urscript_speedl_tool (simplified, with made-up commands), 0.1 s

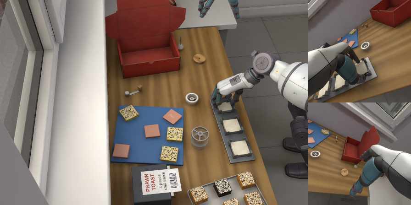R 261 932 1244, 0 100 0, -99 0 14, 119, tips 21 -14 152, 30 130 154, 6 130 155. L 274 1149 945, -3 100 0, 98 3 18, 31, tips 22 -22 153, 22 -94 154, 9 -54 86. Base. Camera 1182, -1 77 64, 100 1 0

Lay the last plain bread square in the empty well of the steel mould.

right: speedl(in_tool([0.000, 0.000, 0.000, 0.00, 0.00, 0.00]), a=5)
right: rq_move(0)
right: set_thumb([0.000, 0.000, 0.000])
right: set_index([0.000, 0.000, 0.000])
right: set_middle([0.000, 0.000, 0.000])
left: speedl(in_tool([0.000, 0.000, 0.000, 0.00, 0.00, 0.00]), a=5)
left: rq_move(219)
left: set_thumb([0.000, 0.000, 0.000])
left: set_index([0.000, 0.000, 0.000])
left: set_middle([0.000, 0.000, 0.000])
set_base([0.000, 0.000, 0.00])
